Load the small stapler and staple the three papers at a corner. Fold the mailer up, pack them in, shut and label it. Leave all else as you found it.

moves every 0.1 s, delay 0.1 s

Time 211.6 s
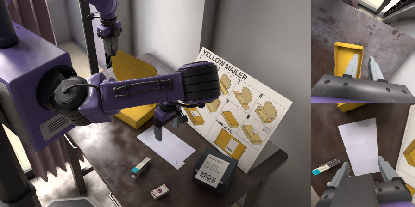C542 R512724454500600500572500569081e525614391 L455693546500600500565501576030e380601539

hold
hold
hold
R500514499
R500528499500501500500
R500536499
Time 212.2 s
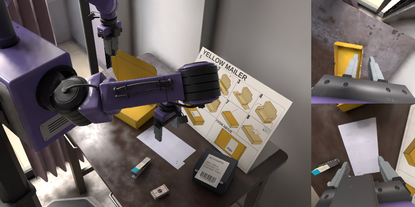C542 R512724454500600500572500569081e525614392 L455692546500600500565500576030e380601539

R500535500
R500528500
R499522500 L500500500
R500515500
R500510500
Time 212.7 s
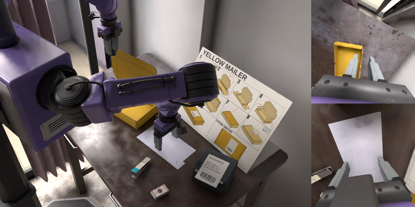C542 R512738454500600500573500568081e526621400 L455692546500600500565500576030e380601539

hold
R500503500500500500497
R500503500500500500496
hold
hold
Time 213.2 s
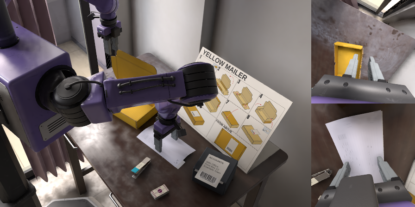C542 R512739454500600500573500568078e526621400 L455692546500600500565500576030e380601539

hold
hold
R500503500500500500494
R500503500500500500490
R500503499500501500490e500504499
R500503499500501500490e500504499
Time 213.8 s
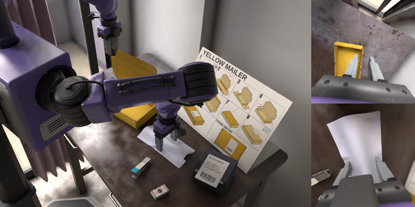C542 R512739454500600500573500568062e526621401 L455692546500600500565500576030e380601539

R500503499500501500493e501503497
R500503499500501500490
hold
R501503500500501500490
R501503500500501500500
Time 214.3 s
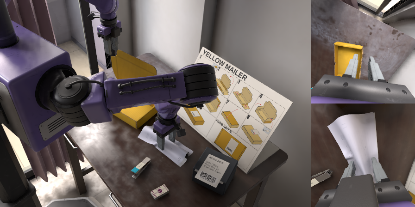C542 R512739454500600500574500567039e526622400 L455692546500600500565500576030e380601539

R501502500500501500492
R501502499500501500500
R500502499500501500492
R500502499500502500500
R500502499500502500491
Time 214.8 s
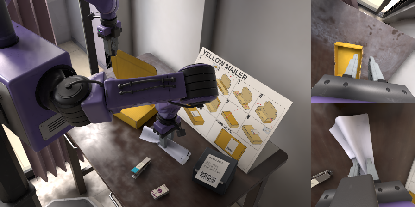C542 R512739454500600500575500566023e526622400 L455692546500600500565500576030e380601539

hold
hold
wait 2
R500499499
R500496499
R500493500
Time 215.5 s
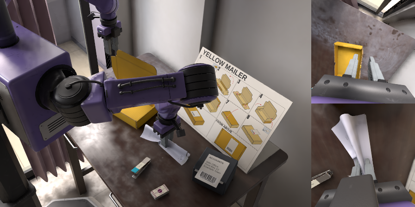C542 R512739454500600500576500565014e526622400 L455692546500600500565500576030e380601539

R500489500
R500479500
R500469500
R500460500e497481480
R500460500e496481480
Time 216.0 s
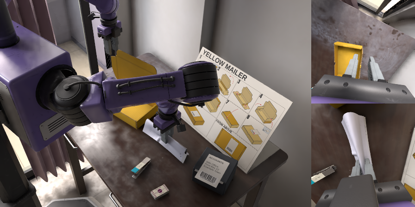C542 R512731454500600500576500565014e526618397 L455692546500600500565500576030e380601539

R500471499e497488484
Re498493493
R499495500
hold
hold
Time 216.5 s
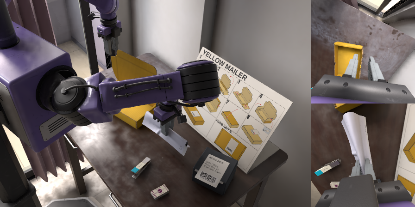C542 R512722454500600500576500565014e525613391 L455692546500600500565500576030e380601539

R500500500
R500487500
R501465500500499500500e496489481
R501452509500497500500
R501455524500496500500
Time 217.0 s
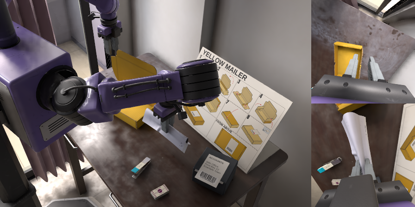C542 R512714454500600500575500566014e524610387 L455692546500600500565501576030e380601539

R492470538500495500500
R476485548499495500500
R459495550499495500500e492490560
R449498550500495500500e488494563
R446499548501495500500e485497560
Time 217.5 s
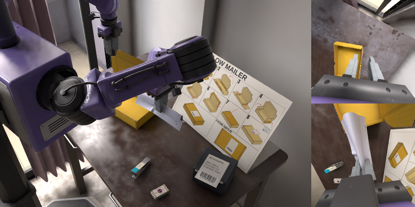C542 R504706470500600499571500571014e522604401 L455692546500600500565501576030e380601539

R445499547501495500500e481499560
R445500547501495501500
R445501548501495501500
R446503549
R447506549e467513554
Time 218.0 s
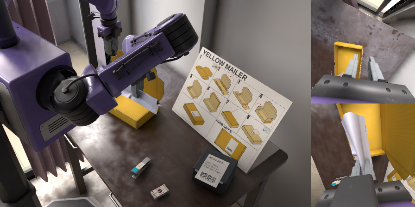C542 R480706493500600499565500576014e511604431 L455692546500600500565500576030e380601539

R458518546
R476535540
R493540528
R501530516
R503514506501500500500
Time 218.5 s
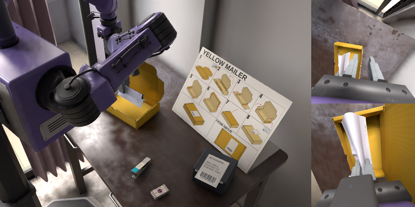C542 R470718508500600499565501576014e501614447 L455692546500600500565500576030e380601539

hold
hold
R500500500
hold
hold
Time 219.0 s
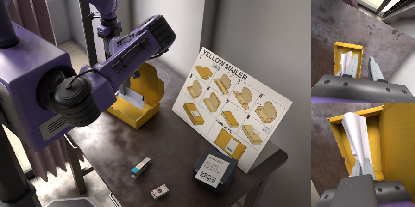C542 R470719508500600500565500576014e501615447 L455692546500600500565500576030e380601539

R501512500
R500524500e499518505
R500534499e498525507
R500537500
R501537500
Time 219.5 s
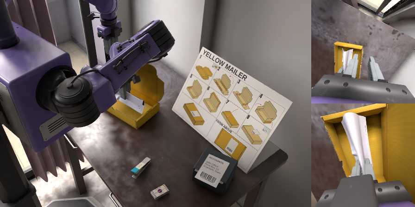C542 R470726508500600500565500576014e501620448 L455692546500600500565500576030e380601539

R500536500
R499529499
R499520499
R500510500
R500504500500500500514
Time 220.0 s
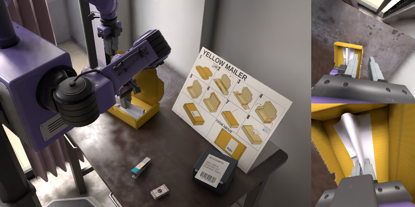C542 R470739508500600500565500576014e499629451 L455692546500600500565500576030e380601539

hold
R500502500500501500519
hold
R501502499500501500513
R501502500500501500500
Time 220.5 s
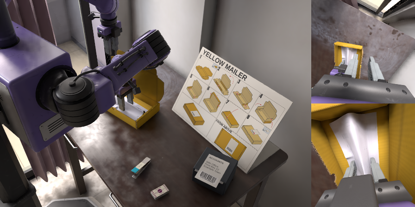C542 R470739508500600500565500576054e498629451 L455692546500600500565500576030e380601539

R501502499500501500513
hold
R500502499500501500513
R500502499500502500500
hold
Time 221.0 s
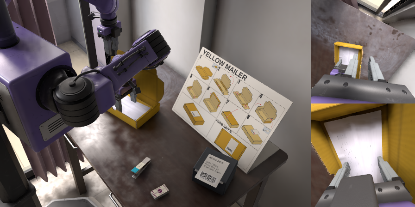C542 R470739508500600500566500575080e498629451 L455692546500600500565500576030e380601539

hold
R500501500
R500495500
R500490500e504496497
R500489500e504495497
hold
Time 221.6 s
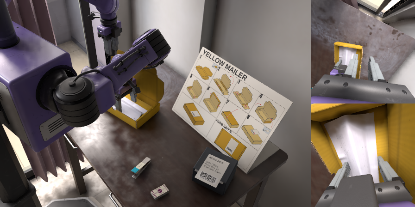C542 R470737508500600500567500574080e499627451 L455692546500600500565500576030e380601539

hold
hold
hold
hold
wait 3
R497475496
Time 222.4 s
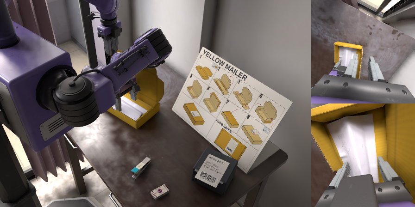C542 R470736508500600500567500574080e499627451 L455692546500600500565500576030e380601539

R494450492500500500497
R491431484e510446481
R492428475500499500483e512446474
R502429472499498500500e516450465
R515429475499498500483e518455459
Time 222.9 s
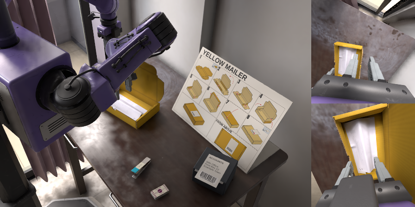C542 R467715503500600501567499574060e502612446 L455692546500600499565501576030e380601539

R527430480499498500500e518461455
R533431487499498500487e516468455
R538437503e510479468
R542447522e504491486
R546464541e498504507
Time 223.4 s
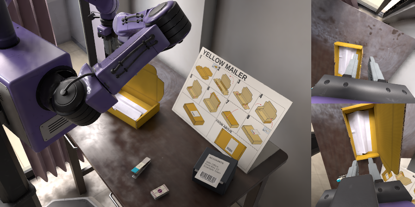C542 R479687497500600501565499576030e509597428 L455692546500600500565500576030e380601539

R546480550e495515521
R534493539
R519498522
hold
hold
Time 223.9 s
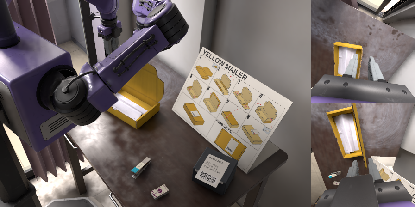C542 R494680512500600500565500576030e508600433 L455692546500600500565501576030e380601539

hold
hold
R501512502500499500497 L502512499500499500497
R502523502500499500496 L503522497
R502532501 L502531497
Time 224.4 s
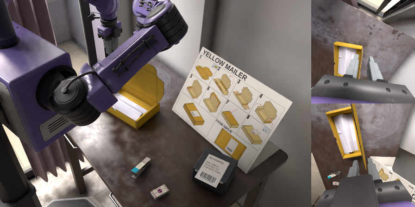C542 R494682512500600500564500577026e508602434 L455695545500600500565501576027e381602539

R502532501 L501532498501499500500
R500523501 L501523499
R500512500 L500512499
hold
hold
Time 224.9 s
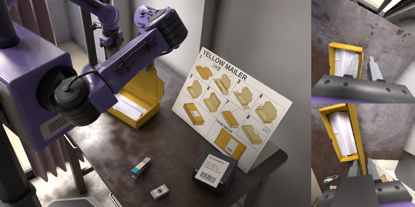C542 R494691513500600500564500577026e508605436 L456704545500600500564500577027e384605539

hold
R500500500500500500474 L500500501500500500473
hold
hold
hold
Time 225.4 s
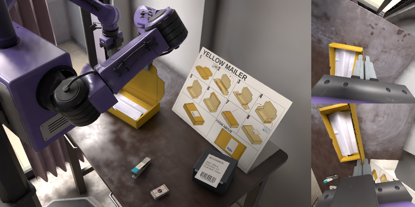C542 R494691513500600500564500577006e508605436 L456704545500600500564500577006e384605539

hold
hold
R500500500
hold
hold
L499500499
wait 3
R500500499507500494500 L500500500
R500500499514500489500e503485487
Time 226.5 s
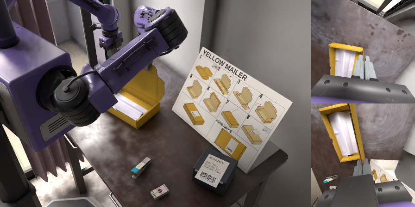C542 R494691513500600500564500577006e508605436 L456704545500600500564500577006e384605539

R499500498519500484500
R498501497521499483500
R498501498521499483500e492476491
R499502498521499483500
R499503499521500482500e486481501
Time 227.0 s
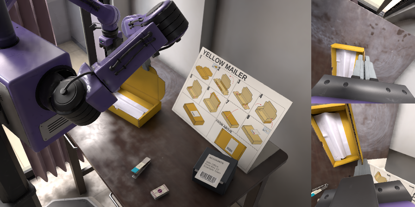C542 R494691512520595524561469573002e507597431 L456704545500600501564500577006e384605539

R500503498521500482500
R499503498521500482500
R500503498521500482500e491502514
R500503499521500482500
R500503499521500482500
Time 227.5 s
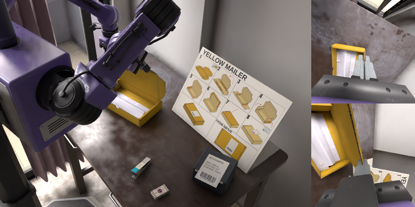C542 R493692511542576550548435558002e502592432 L456704545500600501564499577006e384605539

R500503500521500482500
R500503500521501482500
R500503500521501482500e491531528
R500503500521501482500
R500503500521501482500
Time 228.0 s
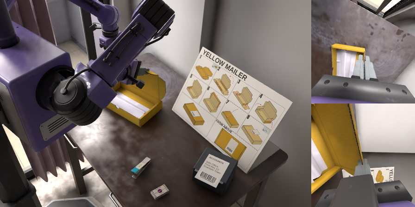C542 R493692511557545569529410534002e499600442 L456704545500600501564499577006e384605539

R500503500520501483500
R500502500514501488500
R500501500508501493528
hold
hold
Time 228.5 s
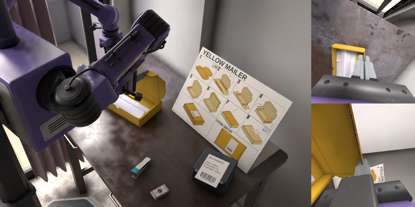C542 R492693511563514576509401511020e497614450 L456704545500600501564499577006e384605539

hold
R501501500499500501500
R501499500493500505500e502486494
R501498500487500510500
R501497500483501513500
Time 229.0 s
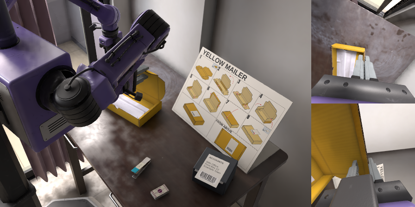C542 R493693511562521575513402516030e498610449 L456704545500600501564500577006e384605539

R500497500482500514500
R499497500487500511500
hold
hold
hold
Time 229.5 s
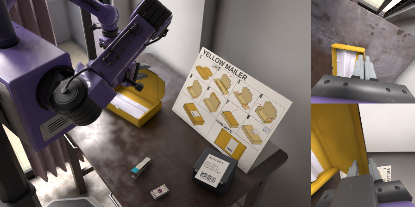C542 R493692511558541570526409532030e498600443 L456704545500600500564500577006e384605539

hold
R500499500494500505500
R501498500487500510500
R501496500482500514500
R500496500481500515500
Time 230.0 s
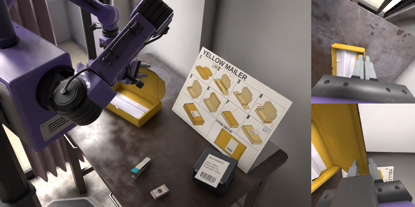C542 R493692511556551566532414539030e499598441 L456704545500600500564500577006e384605539

R499495500481500516500e506481477
R499495500481500516500
R500495501481500516500
R500495500481500516500
R500495501481499516500e507498490
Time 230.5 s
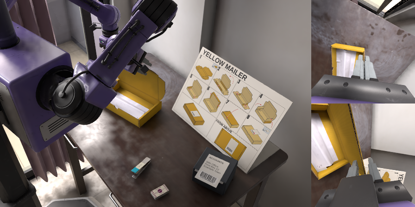C542 R493690511541577548550437560030e500590433 L456704545500600500564500577006e384605539

R500495500481499516500e512506491
R507497494482499516500
R515499486483500514500
R521500480484500513500
R522500478484500513500
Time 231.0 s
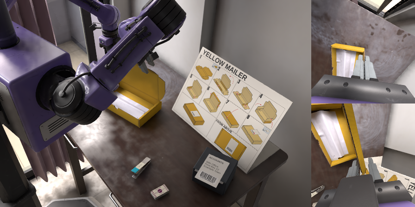C542 R496689508522594526560466572030e505591428 L456704545500600500564500577006e384605539

R523500478484500513500
R524502480485500513500
R526508486486500511500
R525515492488500510497
R517523497492500506500
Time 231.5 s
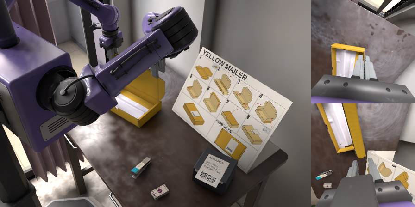C542 R507691500503600504564495577027e513600423 L456704545500600500564500577006e384605539

R508528500e505522510
R501532501
R500531501
R500523500
R500512500
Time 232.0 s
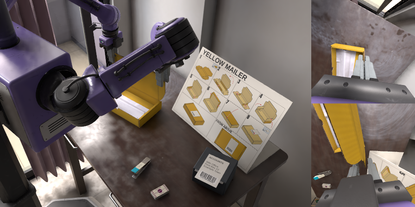C542 R509702500500600500564500577027e515606426 L456704545500600500564500577006e384605539

hold
hold
hold
R500500500500500500473
hold
hold
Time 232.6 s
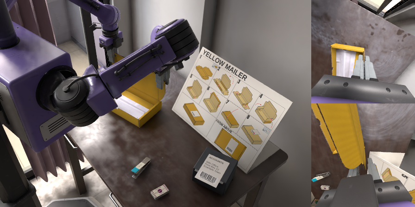C542 R509704500500600500564500577007e515608427 L456704545500600500564500577006e384605539

hold
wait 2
Le494508505
Le488519510
Le483529514
L500500500e480537515
